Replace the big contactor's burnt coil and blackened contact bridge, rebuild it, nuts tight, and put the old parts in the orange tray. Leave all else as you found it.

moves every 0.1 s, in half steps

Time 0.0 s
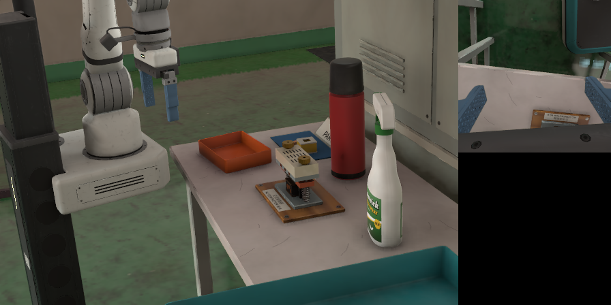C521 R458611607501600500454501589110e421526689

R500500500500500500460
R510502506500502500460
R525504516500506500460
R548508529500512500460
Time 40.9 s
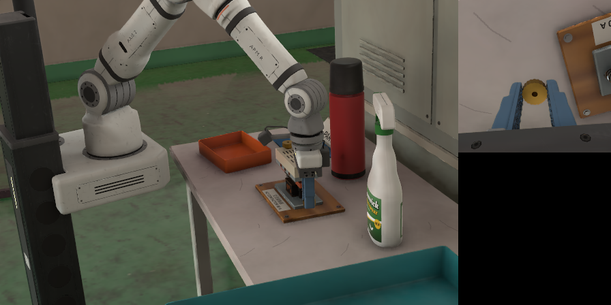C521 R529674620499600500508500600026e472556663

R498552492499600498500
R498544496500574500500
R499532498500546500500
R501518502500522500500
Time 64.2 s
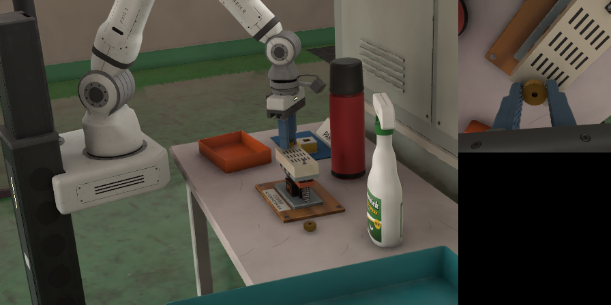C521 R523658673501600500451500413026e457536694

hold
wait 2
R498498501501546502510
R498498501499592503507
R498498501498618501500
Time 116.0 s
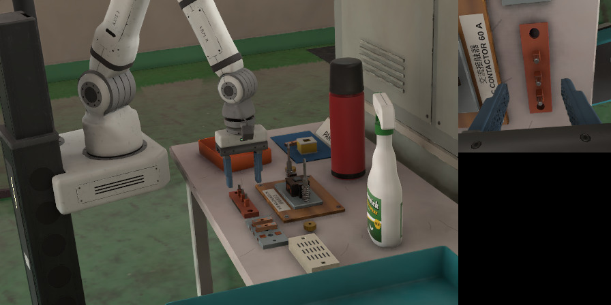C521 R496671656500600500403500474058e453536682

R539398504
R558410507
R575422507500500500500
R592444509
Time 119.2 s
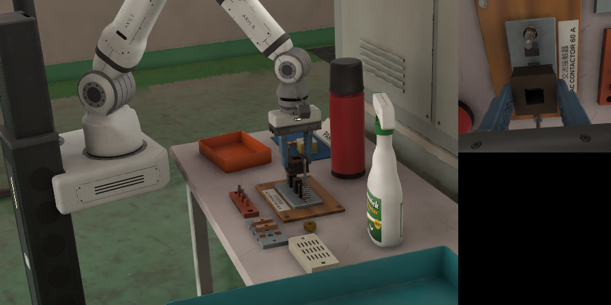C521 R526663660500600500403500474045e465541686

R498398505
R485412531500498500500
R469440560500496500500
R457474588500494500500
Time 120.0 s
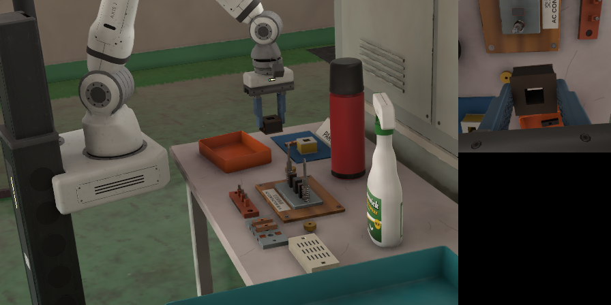C521 R512649689500600499405500468045e444529701

R448518604500494500500
R449518603502494499500
R449522603503494501500
R451526602501494502500
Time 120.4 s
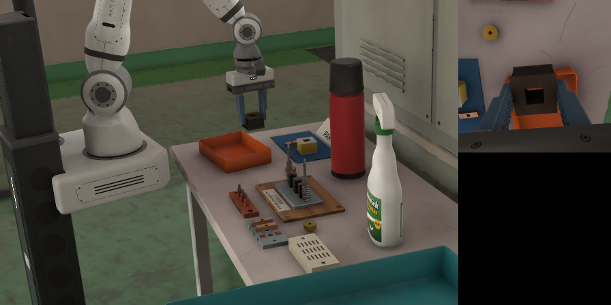C521 R502653710500600500407500464045e438527708

R451528602500494500500
R451530602502494499500
R452534599502494499500
R454542596501494502500
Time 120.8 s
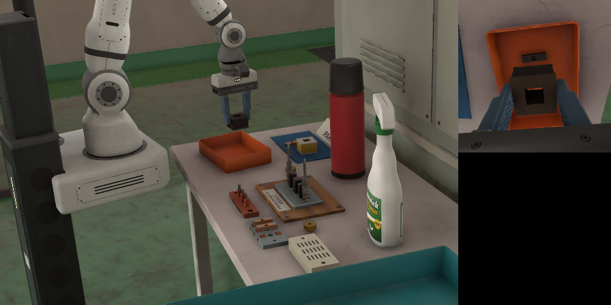C521 R492660730500600499408500461045e437527714

R459550587501494502500
R471548564503494501500
R482540537
R493524516
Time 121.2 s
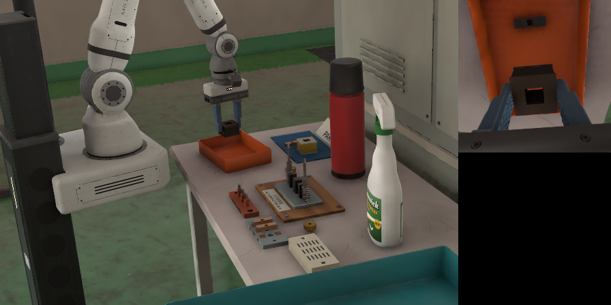C521 R486669741500600500409500457045e443530721

R498510505500500500500
hold
R500498500
R500500500
R500512500500504500500
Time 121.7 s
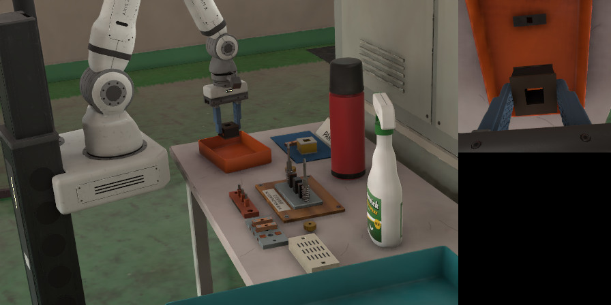C521 R486670742500600500409500458045e444530722

R500526500500508500500
R500544500500510500500
R500550500500508500500
R499544498
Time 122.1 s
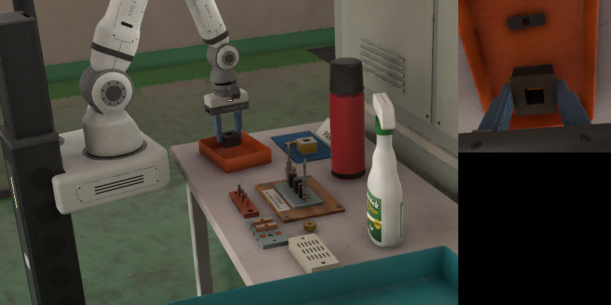C521 R486678742500600500407500463045e452534726

R499530498
R499514498
hold
hold
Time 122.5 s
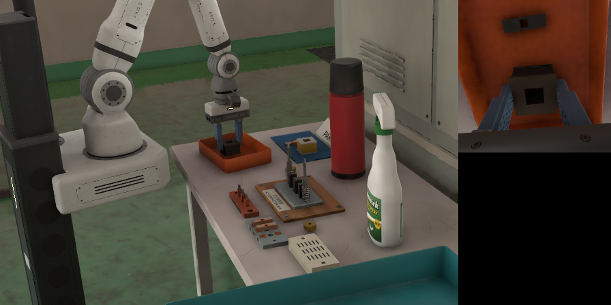C521 R486682742500600500407500463045e457536728

hold
R500500500
R500506500
R500510500
R500510500
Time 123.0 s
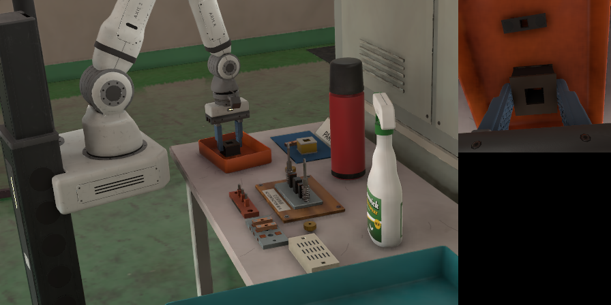C521 R486683742500600500407500463045e457537728

R500498500
hold
hold
hold
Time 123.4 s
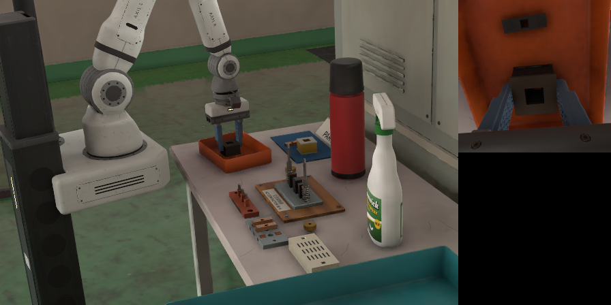C521 R486683742500600500407500463045e457537728

hold
hold
R500500500500500500510
R500500500500500500509
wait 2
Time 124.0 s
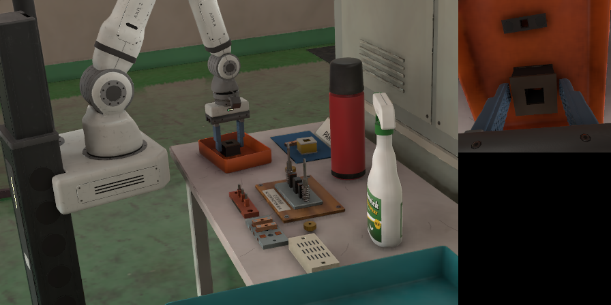C521 R486683742500600500407500463054e457537728

hold
hold
R498478501500500500505
R503454501
R520428498500504500500
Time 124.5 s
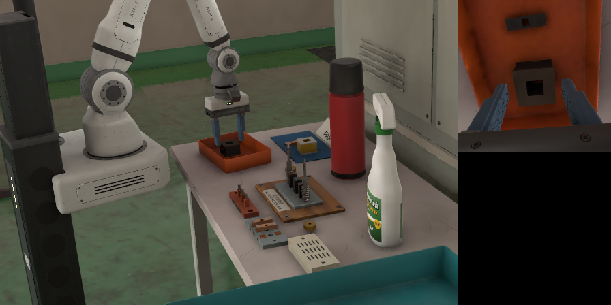C521 R487677742500600500407500463059e453534726

R541418496500506500500
R573428492500510500500
R597450490500512500500
R613470490500512500500
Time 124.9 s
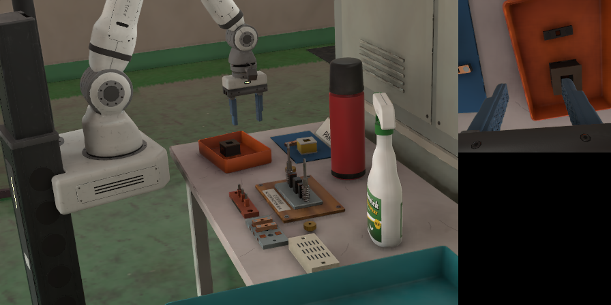C521 R502664740500600500405500470059e448531721

R618482490500510500500
R617492488499512498500
R616504487499512498500
R612518488500512500500
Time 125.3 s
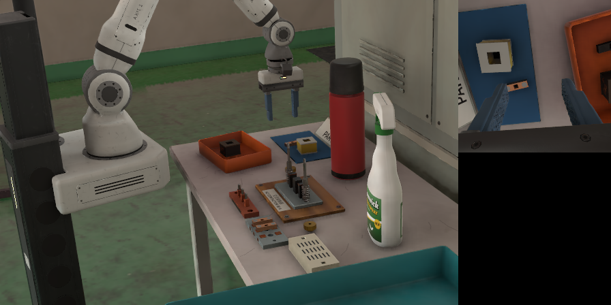C521 R526663738500600500403500478059e461537721

R604530491500510500500
R574538494499508498500
R539540497499506498500
R512526498
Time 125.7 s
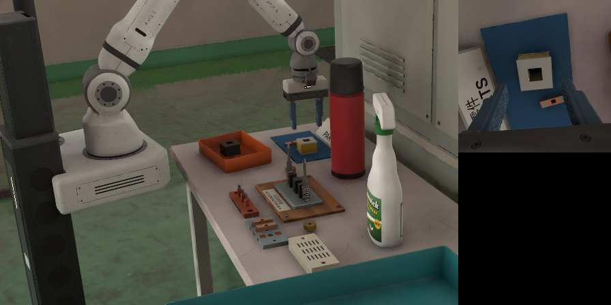C521 R539670737499600500401499483059e474546722

hold
hold
R498498501
hold
hold
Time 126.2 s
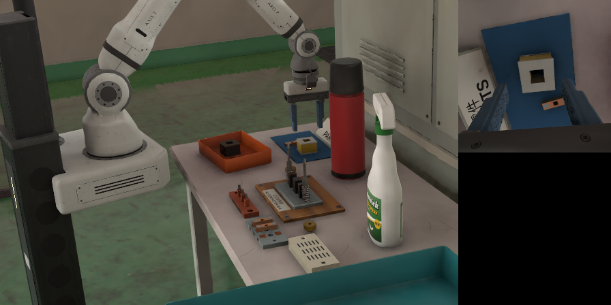C521 R539671737500600500401500483059e475547722

R497514499500498500500
R496530497
R496544497500496500500
R496546497
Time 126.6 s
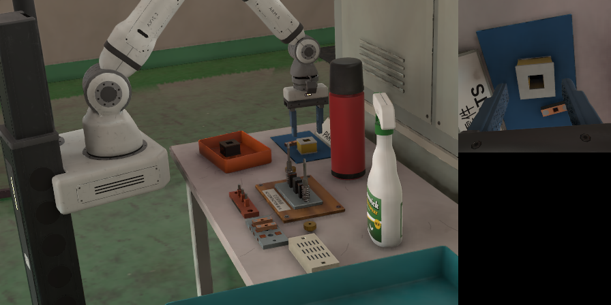C521 R539676736500600500402500482059e477549722

R497540499
R498528501
R500516500
hold
